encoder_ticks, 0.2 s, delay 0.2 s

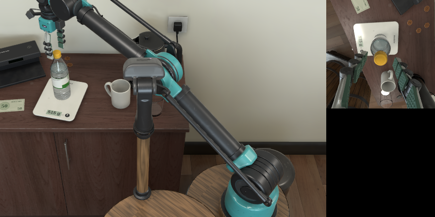R joints -95 61 76 0 90 170, 141 834 262, 0 0 -100, 97 26 0, 60. Camera -731 -391 1516, 54 43 -73, 66 -75 4
971,2745,2912,2045,3070,3980,60

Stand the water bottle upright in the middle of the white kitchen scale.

971,2798,2827,2045,3070,3981,60
